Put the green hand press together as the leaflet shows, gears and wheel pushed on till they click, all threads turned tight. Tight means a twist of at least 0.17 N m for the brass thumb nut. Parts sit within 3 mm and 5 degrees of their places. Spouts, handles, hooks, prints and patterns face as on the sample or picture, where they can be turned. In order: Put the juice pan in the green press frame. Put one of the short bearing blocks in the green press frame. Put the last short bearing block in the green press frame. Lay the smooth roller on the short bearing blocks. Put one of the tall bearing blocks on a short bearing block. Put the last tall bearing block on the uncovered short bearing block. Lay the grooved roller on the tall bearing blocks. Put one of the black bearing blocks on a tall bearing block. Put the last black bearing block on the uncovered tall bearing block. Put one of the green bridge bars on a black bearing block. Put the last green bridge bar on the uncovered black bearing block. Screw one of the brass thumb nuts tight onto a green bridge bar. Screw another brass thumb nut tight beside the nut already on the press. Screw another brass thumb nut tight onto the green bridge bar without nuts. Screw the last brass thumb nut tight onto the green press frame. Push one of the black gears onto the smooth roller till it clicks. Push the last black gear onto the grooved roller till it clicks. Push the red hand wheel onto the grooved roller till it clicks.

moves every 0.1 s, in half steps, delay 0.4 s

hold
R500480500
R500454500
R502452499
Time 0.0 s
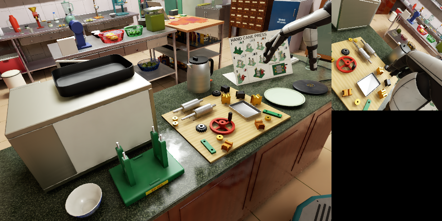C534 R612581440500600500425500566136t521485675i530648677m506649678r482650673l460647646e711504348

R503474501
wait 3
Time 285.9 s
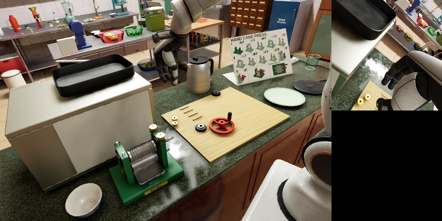C534 R495591443508600497443507582035t521538677i530595678m505595678r482596673l461598655e566493338

R506576523502476506500
R505598518502478506500
R504618514501484504500
R504624509501490504500
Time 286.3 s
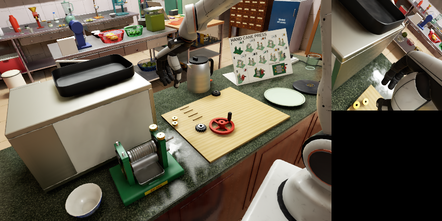C534 R496599449504600499427503568035t521538677i530595678m505595678r482596673l461598655e565495345

R502616503
R504604499
R503574498
R502544496
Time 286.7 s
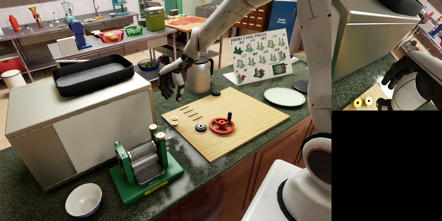C534 R496624454501600500417501555035t521538677i530595678m505595678r482596673l461598655e561502361

R501518497
hold
R500498500500500500500
R501498497
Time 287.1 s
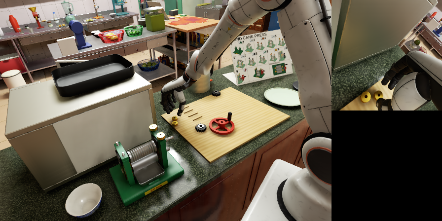C534 R497640454500600500417500555035t521538677i530595678m505595678r482596673l461598655e558508368

hold
R501500497
R499512498
R499524498
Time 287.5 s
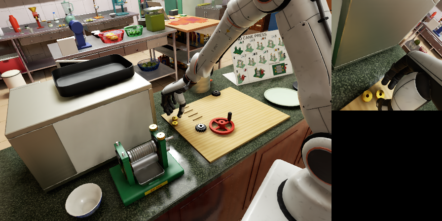C534 R497641454500600500417500555035t521538677i530595678m505595678r482596673l461598655e558508369

R501530497502498499500
R502524499
R501516497
hold
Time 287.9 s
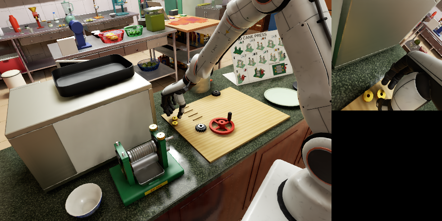C534 R496644454500600500417500555035t521538677i530595678m505595678r482596673l461598655e557510370

hold
hold
R502498499
hold
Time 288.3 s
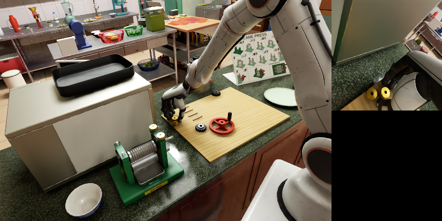C534 R496648454501600500416500555035t521538677i530595678m505595678r482596673l461598655e556511372

R501498497
R498498497
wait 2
R502498499
Rt500503500i500497500m500497500r500497500l500497500
Rt500505500i500495500m500495500r500495500l500495500
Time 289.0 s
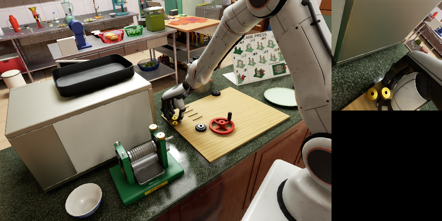C534 R496648453501600500416500555035t521538677i530595678m505595678r482596673l461598655e556511372

Rt500505500i500494500m500495500r500495500l500495500
Rt500504500i500494500m500495500r500495500l500495500
Rt500504500i500494500m500495500r500495500l500495500
Rt500504500i500494500m500495500r500495500l500495500
Rt500499500i500494500m500499500r500495500l500495500
Rt500503499i500498499r500494500l500494500
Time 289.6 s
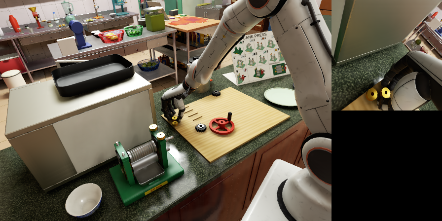C534 R496648454501600500416500555026t521543677i530590678m506590678r482591673l461594655e556511372

Rt501508498i500498499m500499499
Rt501511497i500498498m500498499
Rt501507498
Ri499496499m500497499r500499500l500499500
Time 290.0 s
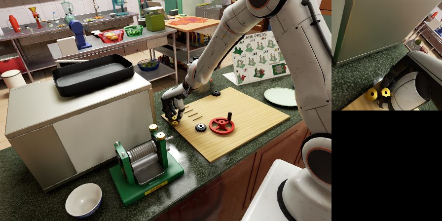C534 R496648454501600500416500555020t521544677i530584679m505586678r482585673l460587655e556511372

Rt500506499
hold
hold
R502480499t500508498
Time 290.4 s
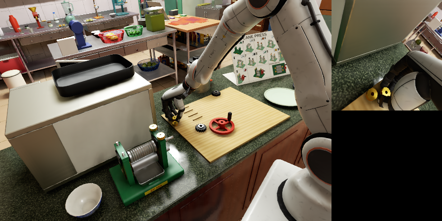C534 R496648453501600500416500555018t522546676i530584678m505587678r482580673l460583655e556511372

R502458499m501497499
R502424499i500495498
R501398497m500496499
R501378497t501509497i500495498
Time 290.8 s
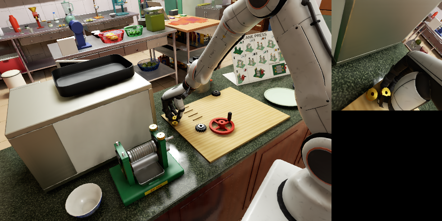C534 R496648454501600500416500555018t521546677i530584678m505587678r482580673l460582655e556511372

R501374497
R498374494498502501500t501509498
R495374489498506501500m501496498
R489376481499510498500
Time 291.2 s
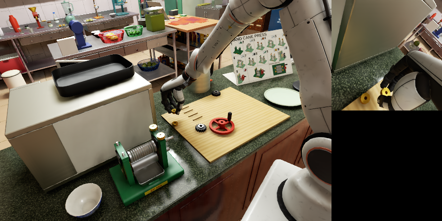C534 R496634453500600501416500555018t521546676i530584678m506587678r482580673l460582655e559505365

R484376472499516498500
R479390461499520498500
R474404455500524500500
R470420452498526501500
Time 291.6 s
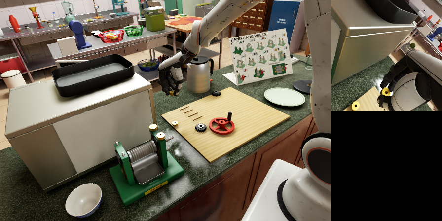C534 R496607452499600501418499557018t521546676i530584678m505587678r482579673l460582655e564498353

R469434451498526501500
R469450451499526498500
R470460448499526498500
R469468446499528498500
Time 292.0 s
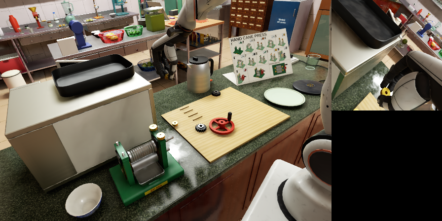C534 R491584445500600501427499568018t521546676i530584678m506587678r482579673l460582655e568493339

R468472445500528500500
R464478440500530500500
R461484435497534499500
R455490426497540499500
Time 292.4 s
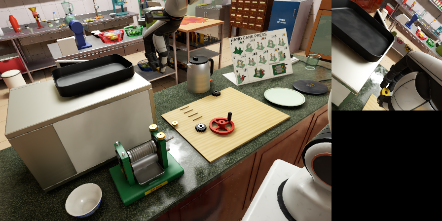C534 R485573435500600500442499581018t521546676i530584678m506587678r482579673l460582655e570491330

R451494420499544498500
R443500408499550498500
R439508401499552498500
R438518397497554499500
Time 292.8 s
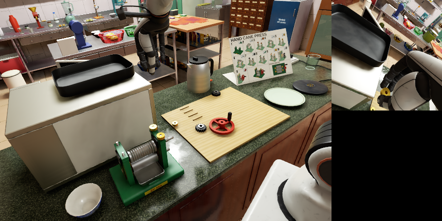C534 R477568422499600500463499593018t521546676i530584678m506587678r482579673l460582655e571490325

R437530395496556498500
R441550402496552498500
R445568411496548498500
R459588429494538499500
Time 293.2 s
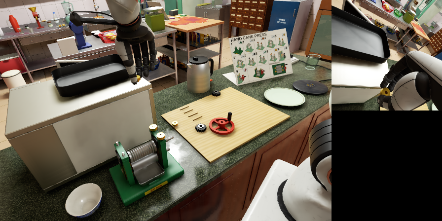C534 R463568401499600502504498600018t521546676i530584678m506587678r482579673l460582655e560492326

R470604448494526499500
R485606471496514501500
R497596488497506499500
R505568497
